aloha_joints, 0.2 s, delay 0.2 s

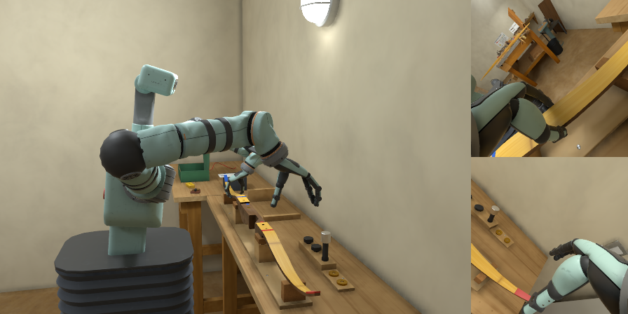R joints 79 124 -58 123 122 -70 45, 393 -413 301, 0 0 -100, 100 0 0, 81, tips 13 -10 103, 18 89 104, 3 90 105. L joints 92 77 -104 84 -106 123 -26, 412 423 88, 1 0 -100, 100 -2 1, 33, tips 13 -15 105, 17 -60 105, 3 -60 106. Torso joints 250. Base. Camera 82 -1309 583, 19 97 -18, 98 -19 -1
[1.601, 1.352, -1.821, 1.471, -1.843, 2.153, -0.446, 0.41, 0.013, -0.015, 0.105, 0.017, -0.060, 0.105, 0.003, -0.060, 0.106, 1.378, 2.165, -1.016, 2.143, 2.136, -1.220, 0.790, 1.00, 0.013, -0.010, 0.103, 0.018, 0.089, 0.104, 0.003, 0.090, 0.105, 0.250, 0.000, 0.000, 0.000]

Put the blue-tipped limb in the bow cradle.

[1.599, 1.357, -1.819, 1.476, -1.839, 2.151, -0.439, 0.22, 0.014, -0.033, 0.101, 0.017, -0.049, 0.102, 0.003, -0.053, 0.104, 1.378, 2.165, -1.016, 2.143, 2.136, -1.220, 0.790, 1.00, 0.013, -0.010, 0.103, 0.018, 0.089, 0.104, 0.003, 0.090, 0.105, 0.250, 0.000, 0.000, 0.000]
